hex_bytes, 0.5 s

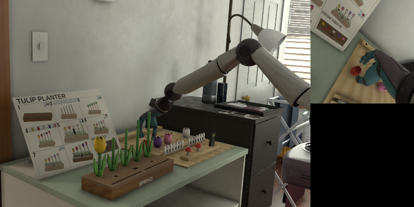R -14 419 1548, 0 100 0, -80 0 61, 46, tips 14 17 124, 24 77 125, 6 77 125, -10 40 66, -21 39 59. Base. Camera 495, 1 17 98, 100 -5 0

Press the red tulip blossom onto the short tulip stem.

7FF80C952800800800871800800800800800800800800800800800800800800800800800800
